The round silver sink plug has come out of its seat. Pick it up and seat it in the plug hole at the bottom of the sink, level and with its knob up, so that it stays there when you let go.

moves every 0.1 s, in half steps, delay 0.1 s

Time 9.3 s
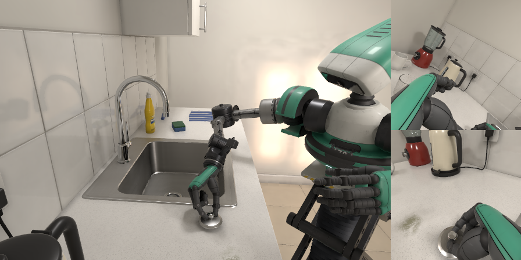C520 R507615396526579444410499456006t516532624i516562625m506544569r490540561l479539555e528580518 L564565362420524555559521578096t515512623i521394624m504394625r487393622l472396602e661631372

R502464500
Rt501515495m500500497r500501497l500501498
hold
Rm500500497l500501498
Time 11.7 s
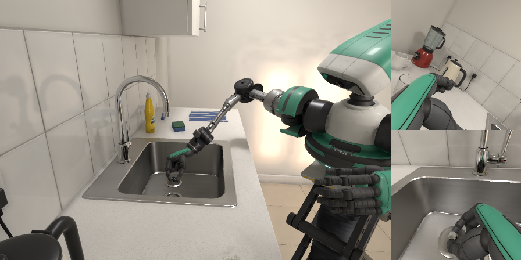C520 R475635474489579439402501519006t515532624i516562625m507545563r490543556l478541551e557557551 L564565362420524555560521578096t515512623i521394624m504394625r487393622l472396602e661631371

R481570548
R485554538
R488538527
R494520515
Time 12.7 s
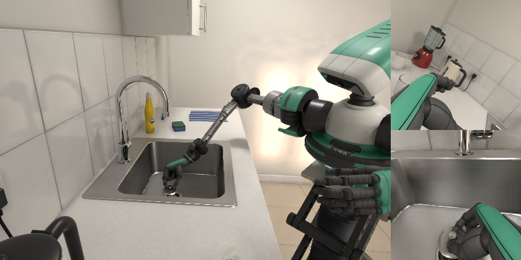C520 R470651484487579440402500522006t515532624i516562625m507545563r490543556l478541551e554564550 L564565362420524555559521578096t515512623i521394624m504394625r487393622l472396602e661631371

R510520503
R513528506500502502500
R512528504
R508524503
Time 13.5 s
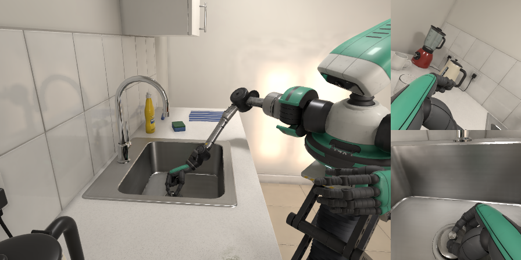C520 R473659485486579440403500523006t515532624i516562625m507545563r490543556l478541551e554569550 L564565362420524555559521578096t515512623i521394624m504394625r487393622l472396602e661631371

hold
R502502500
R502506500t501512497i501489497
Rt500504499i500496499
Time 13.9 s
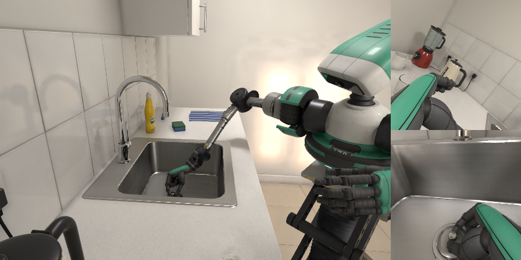C520 R473660485486579440403500523006t516532624i516562625m507545563r490543556l478541551e554569550 L564565362420524555559521578096t515512623i521394624m504394625r487393622l472396602e661631371

Rt500499500i500501500
Rt500499500
Rt500498500i501502500
Rt499498500i500502500
Rt499497500
Ri500500499
R500498498t499495500i500501500
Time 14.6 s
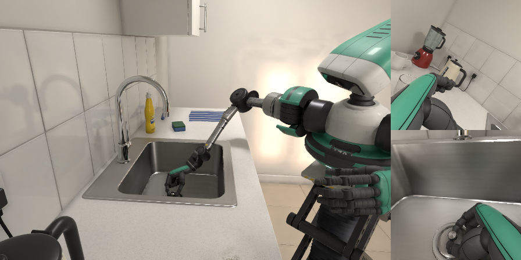C520 R473660485486579440403500523010t516530624i516566625m507545563r490543556l478541551e553569549 L564565362420524555559521578096t515512623i521394624m504394625r487393622l472396602e661631371

R500480498t499488500i500508500m500499505r500499502l501498502
R502458500t499480500i500514501m500498507r500498506l501498505
R505436509t500482500i500518500m500499508r500498504l500499504
R509420519498500500500t500485500i500517500m500500506r500497504l500499503
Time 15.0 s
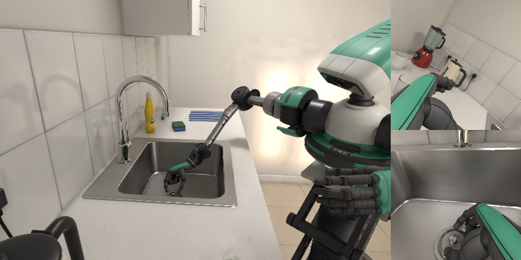C520 R473654485486579440403500523029t515516624i516575625m507543568r490541559l479540554e555567551 L564565362420524555560521578096t515512623i521394624m504394625r487393622l472396602e661631371

R516414532496506501500m500500504r500499505l500500502
R522416544494512501500m500500503
R525418552492514501500l501500502
R525420552492514503500r500500502
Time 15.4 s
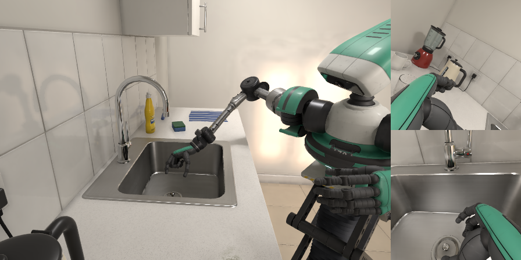C520 R477636493481577439404500529047t515504624i516589625m507543574r490540565l478539557e566556555 L564565362420524555560521578096t515512623i521394624m504394625r487393622l472396602e661631371

R522418545492516503500l500500502
R519418537489522505500r500500501l500500502
R517422525487526504500
R512430516487528506500
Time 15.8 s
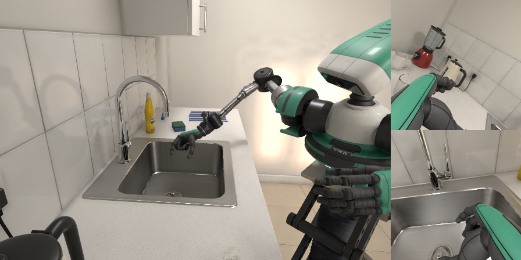C520 R481618502469572438410499544047t515504624i516589625m507543574r490540566l478539559e581545557 L564565362420524555560521578096t515512623i521394624m504394625r487393622l472396602e661631371

R507446509491524505500
R504460503494518503500
R500478500496510501500
hold
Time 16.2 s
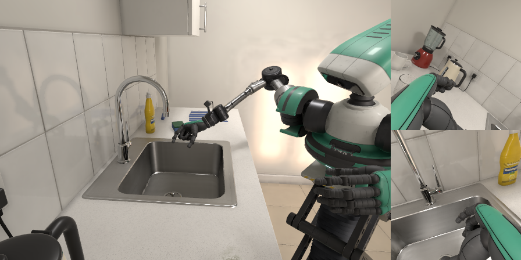C520 R482607504457567439418500558047t515504624i516589625m507543574r490540566l478539560e590543557 L564565362420524555559521578096t515512623i521394624m504394625r487393622l472396602e661631371

hold
hold
hold
hold
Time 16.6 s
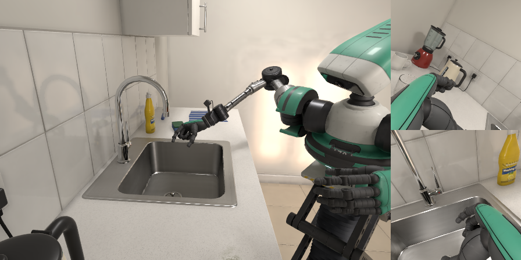C520 R482607504457567439419500558047t515504624i516589625m507543574r490540566l478539560e590543557 L564565362420524555560521578096t515512623i521394624m504394625r487393622l472396602e661631371

hold
hold
hold
hold
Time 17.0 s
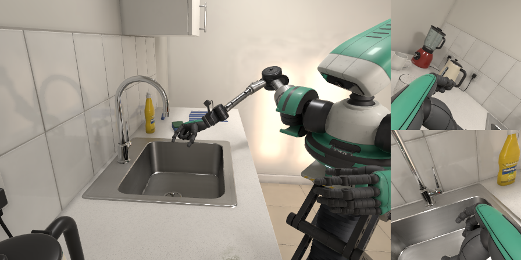C520 R482607504457567439418500558047t515504624i516589625m507543574r490540566l478539560e590543557 L564565362420524555559521578096t515512623i521394624m504394625r487393622l472396602e661631371

done
